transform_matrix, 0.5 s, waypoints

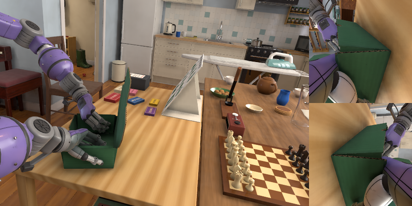R 535 -118 810, 78 -13 -61, 15 99 -2, 29, tips 14 24 124, 21 69 125, 4 67 125, -13 64 122. L 573 79 810, 76 -17 -63, 20 98 -1, 30, tips 14 -24 125, 21 -70 125, 4 -66 125, -12 -63 121. Base. Camera 472 -699 1230, 33 87 -36, 94 -32 11
right matrix: -0.609 0.148 0.779 0.535 0.076 0.989 -0.129 -0.118 -0.789 -0.019 -0.614 0.810; gripper: 0.029; thumb: 0.014 0.024 0.124; index: 0.021 0.069 0.125; middle: 0.004 0.067 0.125; ring: -0.013 0.064 0.122
left matrix: -0.617 0.204 0.760 0.573 0.118 0.979 -0.167 0.079 -0.778 -0.013 -0.628 0.810; gripper: 0.030; thumb: 0.014 -0.024 0.125; index: 0.021 -0.070 0.125; middle: 0.004 -0.066 0.125; ring: -0.012 -0.063 0.121
base: 0.000 0.000 0.000

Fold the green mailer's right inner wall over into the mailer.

right matrix: -0.573 -0.088 0.815 0.541 -0.251 0.965 -0.072 -0.121 -0.780 -0.246 -0.575 0.811; gripper: 0.011; thumb: 0.015 0.039 0.121; index: 0.021 0.063 0.124; middle: 0.004 0.064 0.124
left matrix: -0.611 0.171 0.773 0.579 0.118 0.985 -0.125 0.079 -0.783 0.015 -0.622 0.812; gripper: 0.027; thumb: 0.016 -0.026 0.125; index: 0.021 -0.069 0.125; middle: 0.004 -0.065 0.125
base: 0.000 0.000 -0.001
